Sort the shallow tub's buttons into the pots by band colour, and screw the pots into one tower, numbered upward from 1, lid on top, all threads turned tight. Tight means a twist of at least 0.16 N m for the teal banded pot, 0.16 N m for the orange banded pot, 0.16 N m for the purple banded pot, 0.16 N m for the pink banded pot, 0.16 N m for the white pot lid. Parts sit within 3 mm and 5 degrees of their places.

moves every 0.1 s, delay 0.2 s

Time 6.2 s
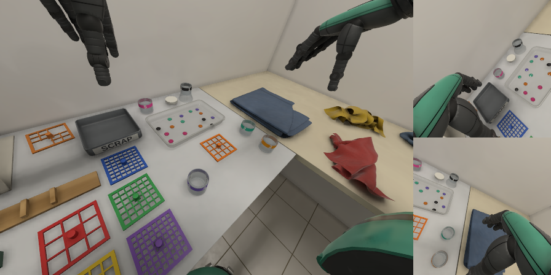C544 R564521334500600501464499593096t515488623i521606624m504606625r487607622l472604602e619533273 L463521309500600500537500407096t515512623i521394624m504394625r487393622l472396602e404496241

hold
Rm500498500
Ri498500500m500481499r500489501l500498501
Ri496500500m500456485r500458494l502476507
Ri495500500m502444462r502436467l506446496
Rm502457456r503448447l507438468
Ri498500500m502481468r502476454l504461454
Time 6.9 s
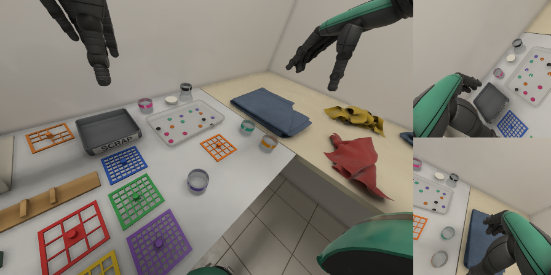C544 R564521334500600501464499593087t515488623i518605624m504574618r487579621l473591608e619533273 L463521309500600500537500407096t515512623i521394624m504394625r487393622l472396602e404496241

Rm501495486r501496475l502487462
Rm500499493r500500493l500501484
Rm500500495l501500495
Rr500500498
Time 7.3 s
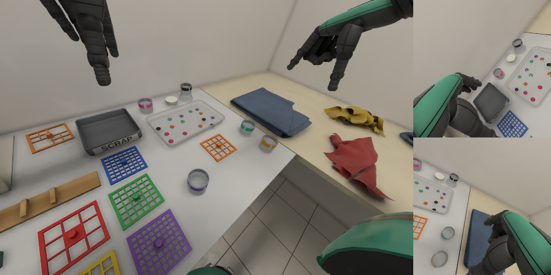C544 R564521334500600501464499593071t515488623i516605624m506543579r490540569l478539563e619533273 L463521309500600500537500407096t515512623i521394624m504394625r487393622l472396602e404496241

Rl501500498 Li501500500r500511501l500502501
Li502500500m501500500r500542494l502524507
Rl500500499 Lm502500500r502564467l506554496
Li502500500r503552447l507562468
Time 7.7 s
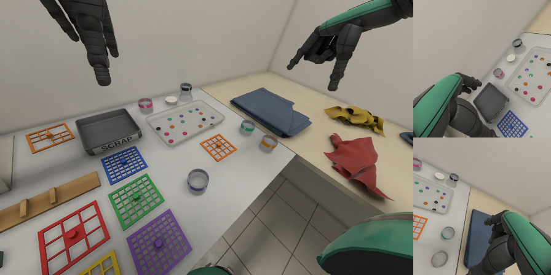C544 R564521334500600501464499593072t515488623i516605624m506544574r490540566l479539560e619533273 L463521309500600500537500407096t515512623i522394624m504394625r488400622l472397603e404496241

Lr502525453l504539454
Ll502513465
Lr500500493l501500485
Ll501500497
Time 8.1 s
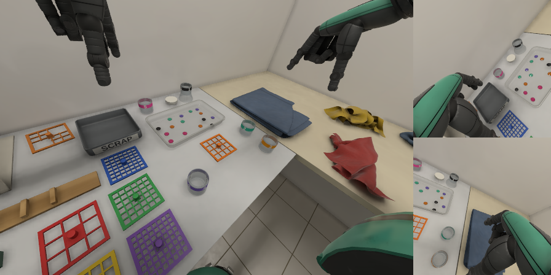C544 R564521334500600501464499593072t515488623i516605624m506544574r490540566l479539560e619533273 L463521309500600500537500407096t515512623i524395624m506394625r490460571l478462570e404496241

Lr500500498l501500498
Ll500500498
Re498503502 L500501500e500497499
R500501500 Ll500500498e499494497
Re496505504 Le499492497
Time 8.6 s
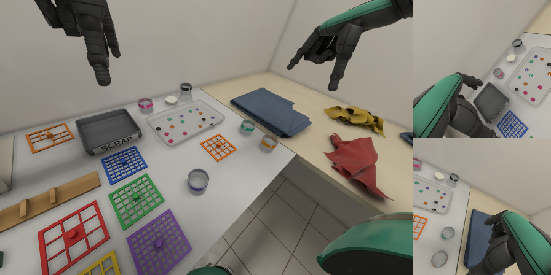C544 R564522334500600501464499593072t515488623i516605624m506544574r490540566l479539560e619533273 L463522310500600500537500407096t515512623i524395624m506394625r490460566l479461562e404496241

Re496505503 Le499493497
Re496503501 Ll500500499e500491496
R499501500e496503500 Le500489496
Re496502498 L500500500e500487495
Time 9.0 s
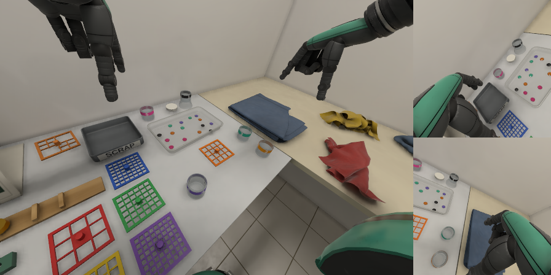C543 R563528337500600501464499593072t515488623i516605624m506544574r490540566l479539560e616541277 L462528312500600500537500407096t515512623i524395624m506394625r490460566l479461560e402499242

Re495501497 Le500486495
Re496500495 Le500486495
Re496499493 Le500484494
Re496498491 Le501484495
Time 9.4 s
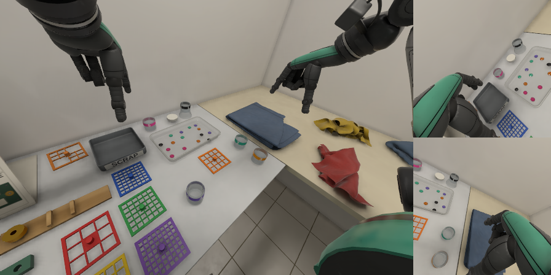C541 R561537341500600501464500593072t515488623i516605624m506544574r490540566l479539560e613551281 L460537316500600500538500407096t515512623i524395624m506394625r490460566l478461560e401504244

R499500499e497496489 Le501482495
Re497495488 Le501483495
Re498494487 L500501500e502483495
Re498493487 Le502483496
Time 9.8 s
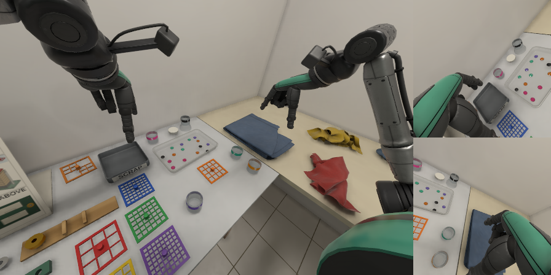C538 R558549347500600500463500593072t515488623i516605624m506544574r490540566l479539560e609562284 L457549321500600499538500408096t515512623i524395624m506394625r490460566l478461560e399509247

Re498492487 Le502484496
R500500499e498491486 Le502484496
Re499490485 Le503483497
Re499490486 Le503483497
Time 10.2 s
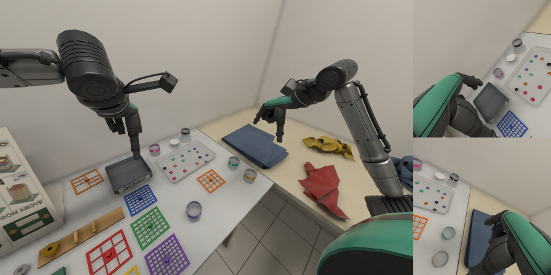C535 R556560352500600500463500593072t515488623i516605624m506544574r490540566l479539560e606570284 L455560326500600499538500408096t515512623i524395624m506394625r490460566l478461560e398513250

Re499490487 Le503485498
Re499490487 L500499500e502486498
R500499500e499489487 L500499500e503485498
Re499488487 Le503485498
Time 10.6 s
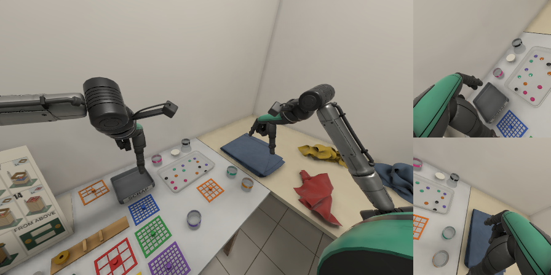C533 R554571356500600500463500593072t515488623i516605624m506544574r490540566l479539560e603577283 L453571330500600499539500408096t515512623i524395624m506394625r490460566l478461560e397517253

Re499488487 Le503485499
Re499487487 L501499500e503485499
Re499487487 Le503485499
R499499500e499487488 L500499500e503486499
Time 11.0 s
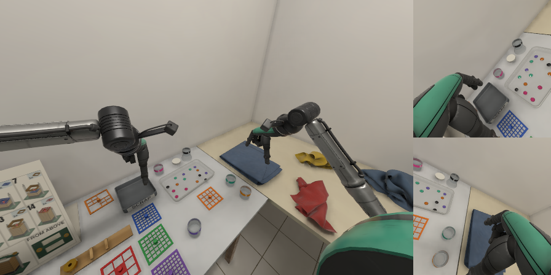C531 R553581360500600500463500593072t515488623i516605624m506544574r490540566l479539560e601582281 L451581334500600499539500408096t515512623i524395624m506394625r490460566l478461560e397521256

Re499489490 Le502489499
Re499492492 Le502492500
Re500494494 Le501494500
R500499499e500495495 L500499500e501494500
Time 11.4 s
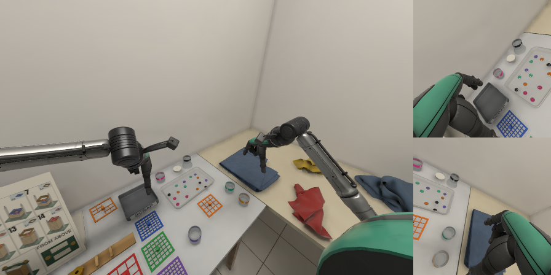C530 R551590363500600500463500593072t515488623i516605624m506544574r490540566l479539560e600586280 L450590337500600499539500408096t515512623i524395624m506394625r490460566l478461560e397525258

R500498499e500496496 Le501495500
Re500496498
hold
hold
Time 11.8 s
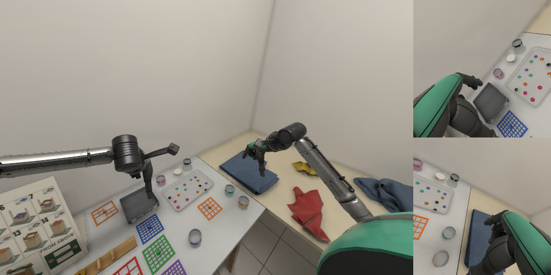C529 R551594364500600500463500593072t515488623i516605624m506544574r490540566l479539560e599587279 L450594338499600499539500408096t515512623i524395624m506394625r490460566l478461560e397526259

hold
B500499502
B501494512
B502486528
R501500501 B503477545
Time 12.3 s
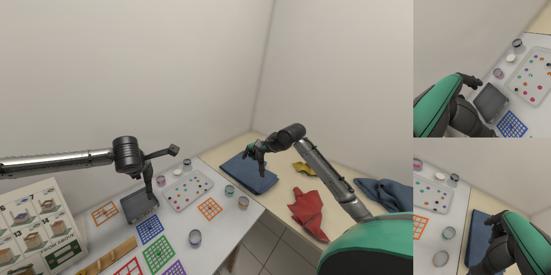C529 R551594364501600500463500593072t515488623i516605624m506544574r490540566l479539560e599587279 L450594338500600499539500408096t515512623i524395624m506394625r490460566l478461560e398526259

L503499502 B504470557
B505465567
B506462573
B506462574
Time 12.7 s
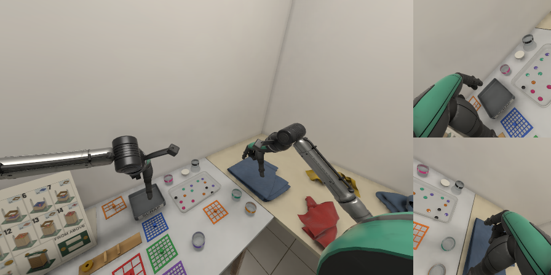C529 R551594364501600500463500593072t515488623i516605624m506544574r490540566l479539560e599587279 L450594338500600500539500408096t515512623i524395624m506394625r490460566l478461560e398526260

B505464570
B504469562
B504474551
B503481537
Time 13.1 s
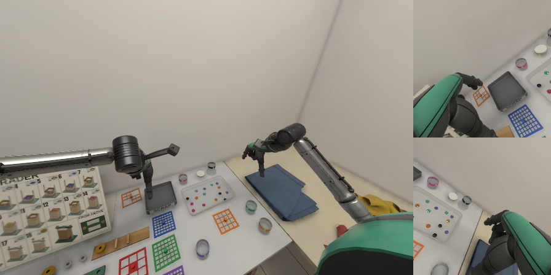C529 R551594364500600500463500593072t515488623i516605624m506544574r490540566l479539560e599587279 L450594338499600499539500408096t515512623i524395624m506394625r490460566l478461560e397526259

B501490520
hold
hold
hold
